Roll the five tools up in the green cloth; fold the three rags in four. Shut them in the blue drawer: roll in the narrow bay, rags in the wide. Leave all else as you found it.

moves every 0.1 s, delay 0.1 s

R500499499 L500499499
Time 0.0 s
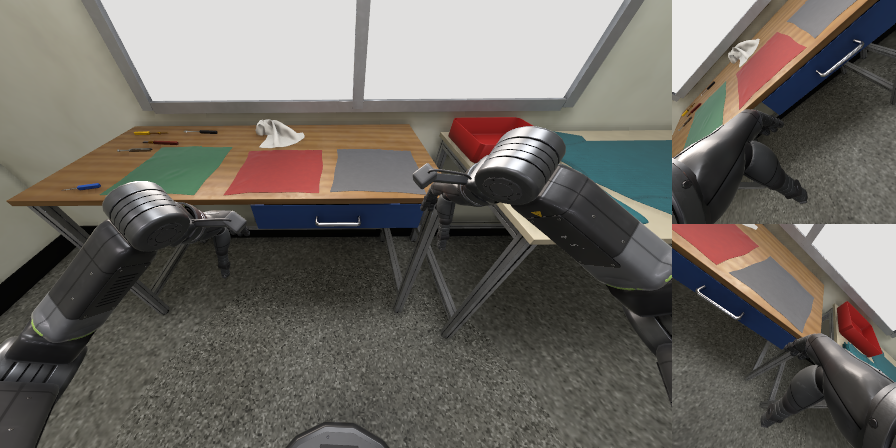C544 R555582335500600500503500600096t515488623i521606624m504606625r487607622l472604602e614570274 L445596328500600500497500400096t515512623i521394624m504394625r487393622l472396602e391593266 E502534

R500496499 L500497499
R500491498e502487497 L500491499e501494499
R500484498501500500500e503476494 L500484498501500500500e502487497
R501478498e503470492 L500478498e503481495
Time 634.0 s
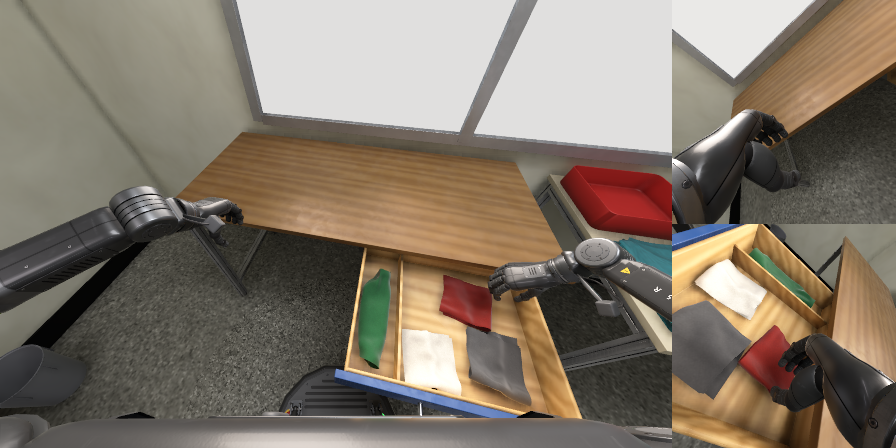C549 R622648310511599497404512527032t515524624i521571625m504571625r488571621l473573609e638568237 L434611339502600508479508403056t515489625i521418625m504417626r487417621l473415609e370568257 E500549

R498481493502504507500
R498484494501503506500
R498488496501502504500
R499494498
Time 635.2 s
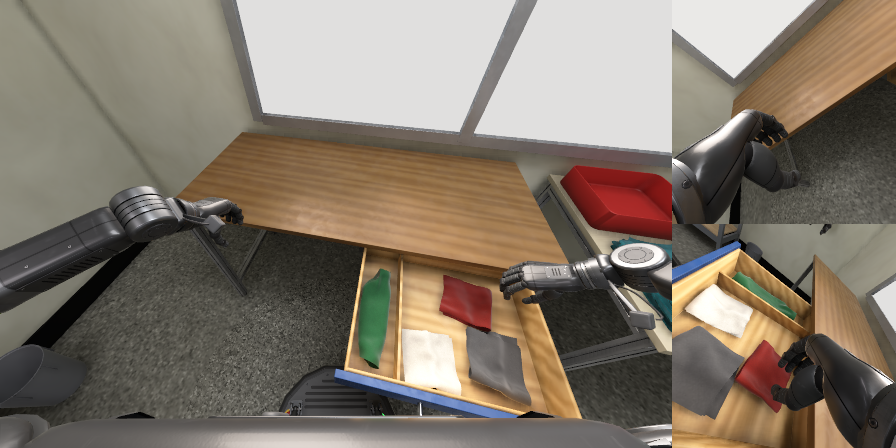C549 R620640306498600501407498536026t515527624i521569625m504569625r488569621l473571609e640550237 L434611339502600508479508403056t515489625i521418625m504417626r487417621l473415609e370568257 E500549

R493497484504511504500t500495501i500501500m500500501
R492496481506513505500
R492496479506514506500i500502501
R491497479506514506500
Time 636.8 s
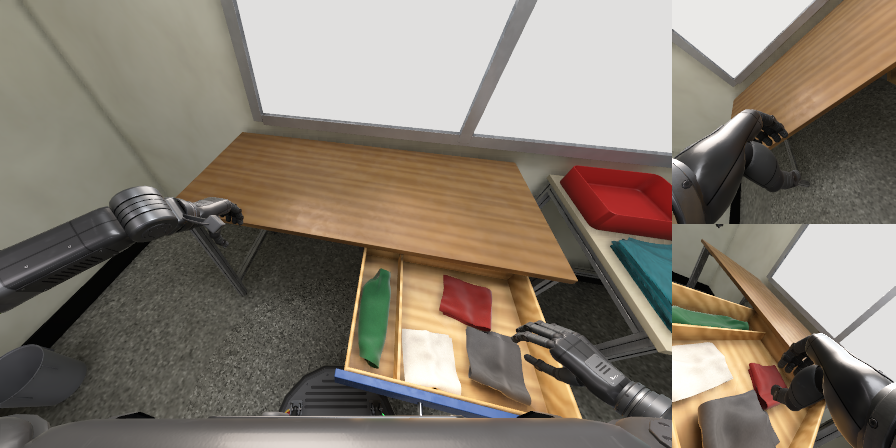C549 R605636275483589542464455582028t515525624i521568625m504568626r488569621l473571609e636531217 L434611339502600508479508403056t515489625i521418625m504417626r487417621l473415609e370568257 E500549

R474502474507512502500e507522515
R471503473507511501500e509534527
R470504472507511500500e508549534
R469505473507512500500
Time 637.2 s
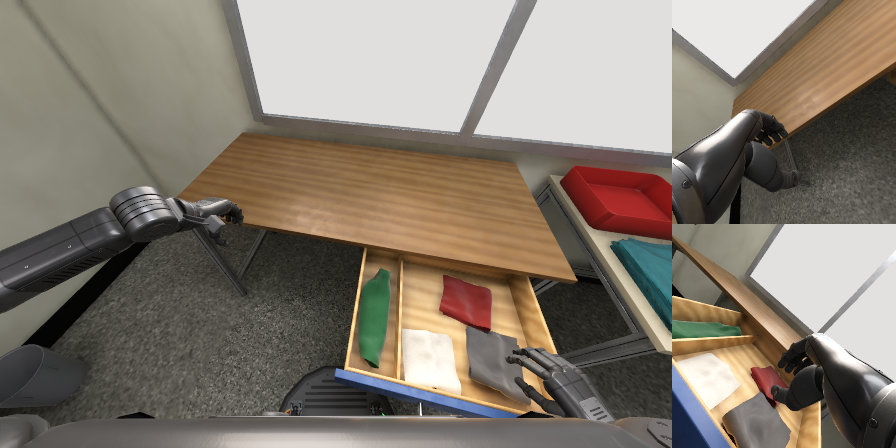C549 R595636264489584553480446582028t515525624i521568625m504568626r488569621l473571609e639540223 L434611339502600508479509403056t515489625i521418625m504417626r487417621l473415609e370568258 E500549

R469505473507512500500e497572524
R468504473507511501500e489574510
R468504472507511501500e481573495
R468504473507512501500e477566483
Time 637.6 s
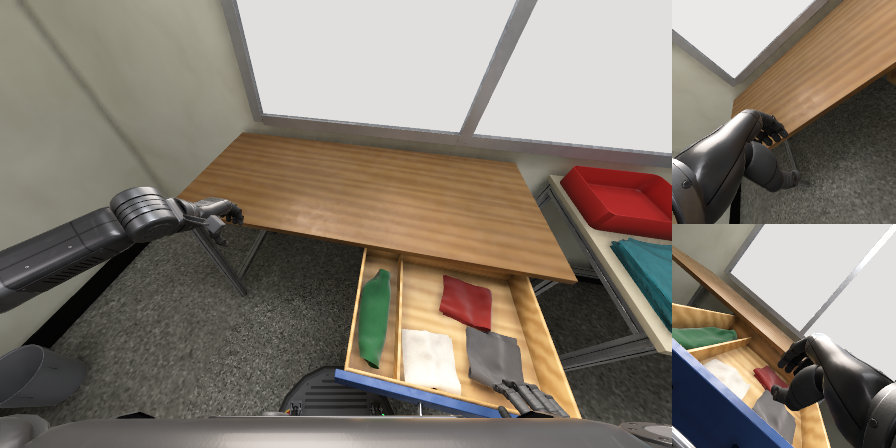C549 R583638252499578563495437578028t515525624i521568625m504568626r488569621l473571609e638569232 L434612339502600508479508403056t515489625i521418625m504417626r487417621l473415609e370568257 E500549

R470504475507511501500e477550466
R473504478506510500500e478533453
R476508479506510500500e476525450
R479516480505509500500e472522454
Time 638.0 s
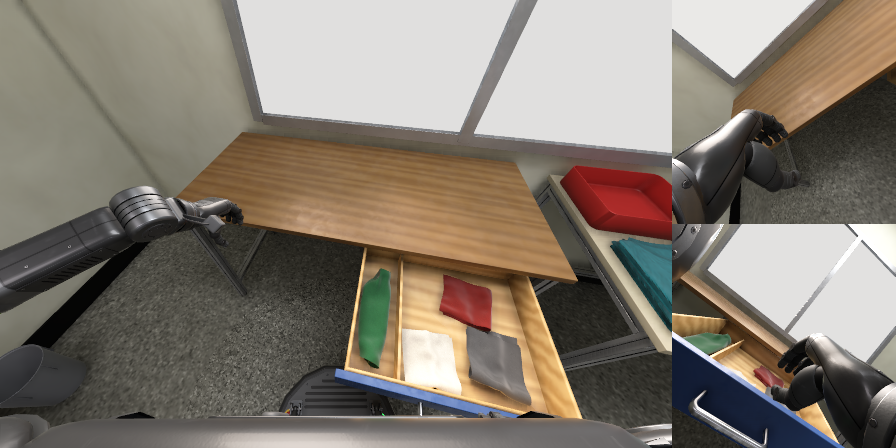C549 R570640241510571570508430571028t515525624i521568625m504568626r488569621l473571609e629590219 L434611339502600508479508403056t515489625i521418625m504417626r487417621l473415609e371568257 E500549

R483525485504506501500e473519462
R490533493e478513472
R497536499500501500500e484508480
R500532501e487506485
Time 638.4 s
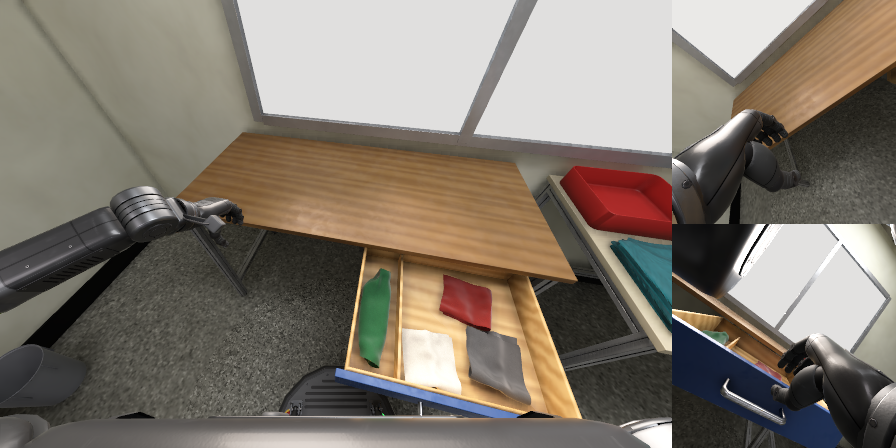C549 R564650235516566573514425565028t515525624i521568625m504568626r488569621l473571609e618599203 L434611339502600508479508403056t515489625i521418625m504417626r487417621l473415609e371568258 E500549

R500524500e490505489
R500517500e492503492
R501511500e495501495
hold
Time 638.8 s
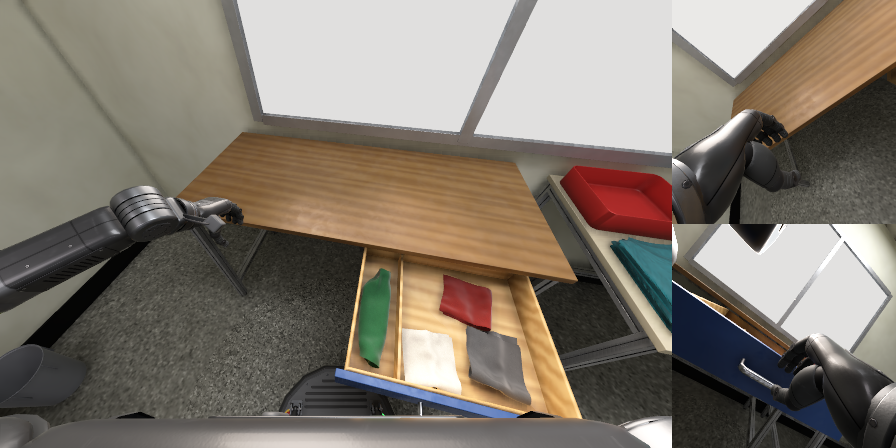C549 R564661235517566573514425565028t515525624i521568625m504568626r488569621l473571609e613601198 L434611339502600508479508403056t515489625i521418625m504417626r487417621l473415609e371568258 E500549

hold
hold
hold
hold
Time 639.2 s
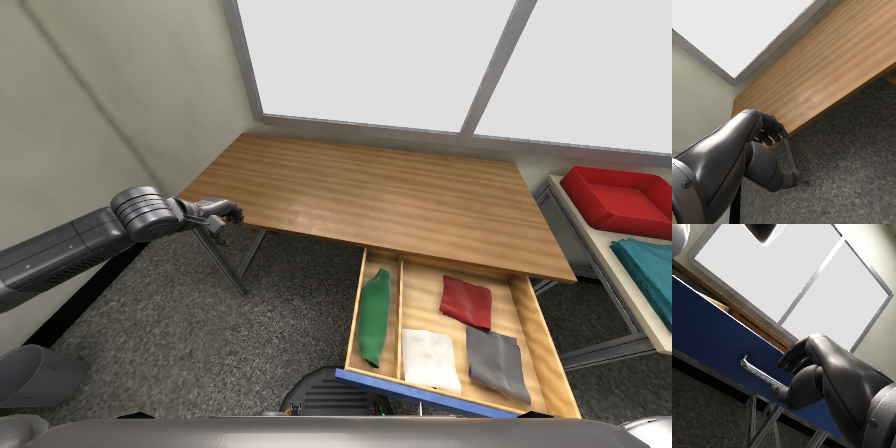C549 R564663235516567573514426565028t515525624i521568625m504568626r488569621l473571609e612601198 L434612339502600508479508403056t515489625i521418625m504417626r487417621l473415609e371568258 E500549

R500500502
hold
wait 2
R501502503
R502505506e499499497
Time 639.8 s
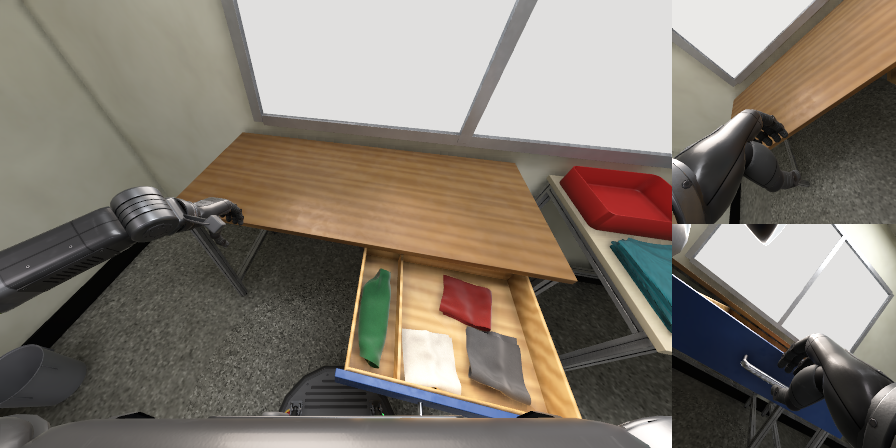C549 R564663235517567573514426565028t515525624i521568625m504568626r488569621l473571609e612602198 L434612339502600508479509403056t515489625i521418625m504417626r487417621l473415609e371568258 E500549

R503508510e498498494
R503509511e497498493
R503510512e497500494
R503511513e497502498
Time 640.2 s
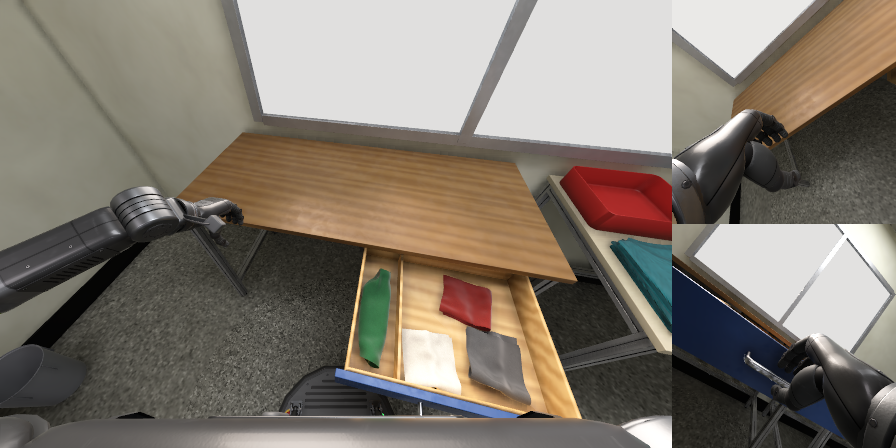C549 R565667240517567573514425565028t515525624i521568625m504568626r488569621l473571609e611601195 L434611339502600508479509403056t515489625i521418625m504417626r487417621l473415609e371568258 E500549

R503509511
R502506508
R501503504
hold
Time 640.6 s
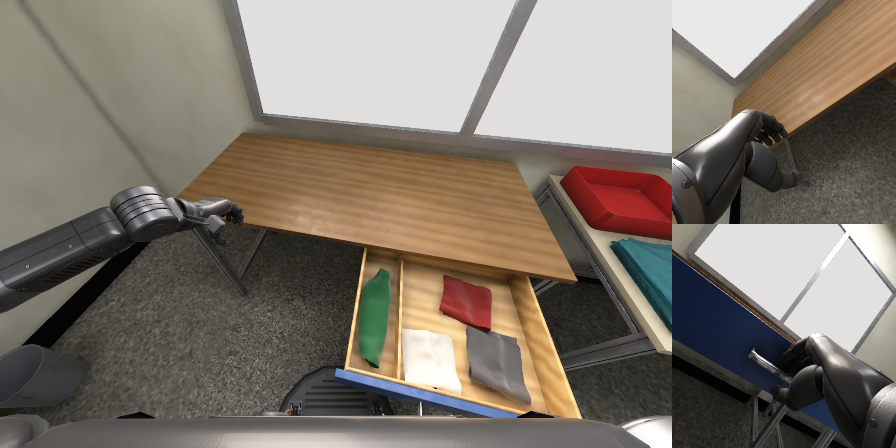C549 R566670243516567573514425565028t515525624i521568625m504568626r488569621l473571609e610602196 L434611339502600508479509403056t515489625i521418625m504417626r487417621l473415609e371568258 E500549

hold
Rt500504500i500495500m500494499r500495500l500495500
hold
Rt500504500i500495500m500495500r500495500l500495500
Rt500504500i500495500m500496500r500495500l500495500
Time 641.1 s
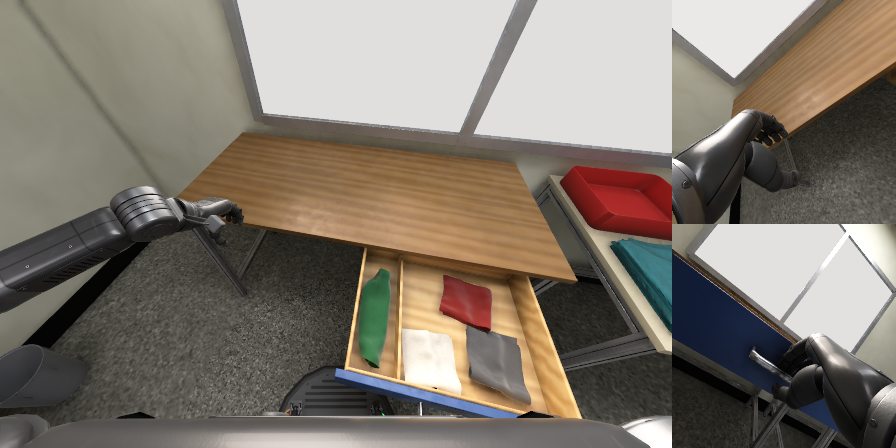C549 R566670243517567573514426565020t515529624i521564625m504563625r488565621l473566609e610602196 L434611339502600508479508403056t515489625i521418625m504417626r487417621l473415609e371568258 E500549

Ri500495500m500496500r500495500l500495500
Rt500503500i500494500m500495500r500495500l500495500
Rt500503500i500494500m500495500r500495500l500495500
R501500501t499504500i500494500m500495500r500500499l500495500
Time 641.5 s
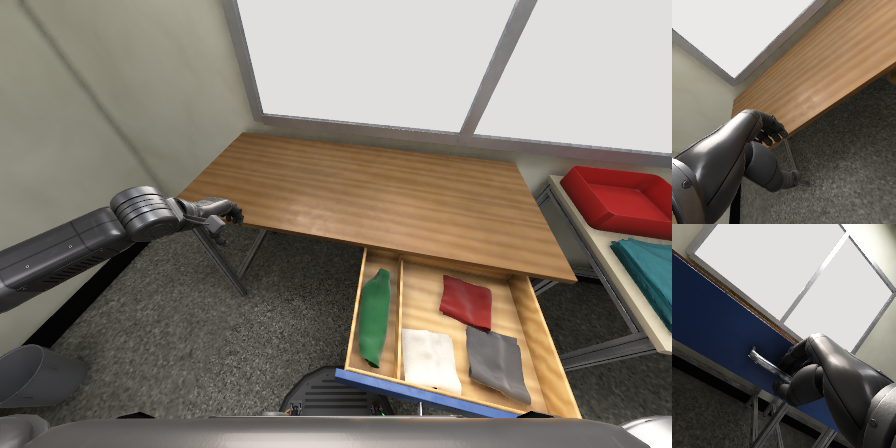C549 R566670243517567573514425565011t516532624i521558626m504558625r488560622l472560609e610602196 L434611339502600508479508403056t515489625i521418625m504417626r487417621l473415609e371568258 E500549

Rt499504500i500499499m500500499r500501499l500495500
Rt500504500i500500499l500495500
Rt500504500m500501500l500499500
Rt500504500
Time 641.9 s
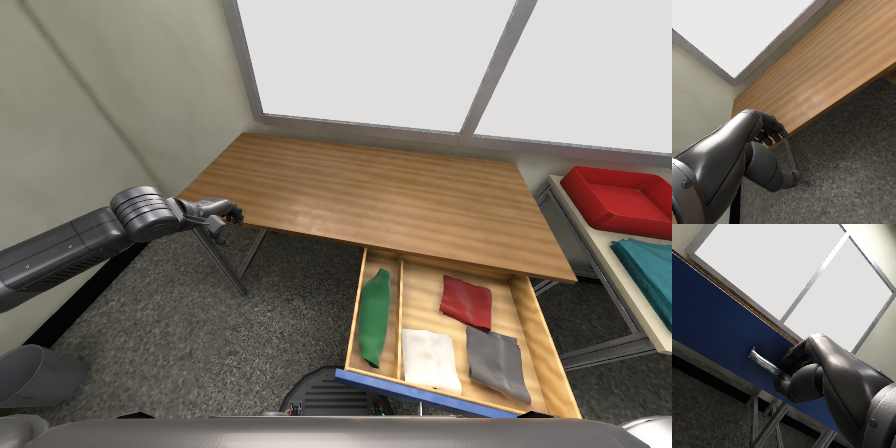C549 R566670243517567573514425565005t515537624i521557625m504558625r487560621l472556610e610602196 L434611339502600508479508403056t515489625i521418625m504417626r487417621l473415609e371568258 E500549

Rt500501500m500501500r500501500l501498499
R500500500500500501500t501509497i499494498m500498499r500499500
Rt502519492i499488496m500495498l500497499
Rt503526488i499484494m500492497r500497499
Rl500497499
R500499500i499485494r501497499
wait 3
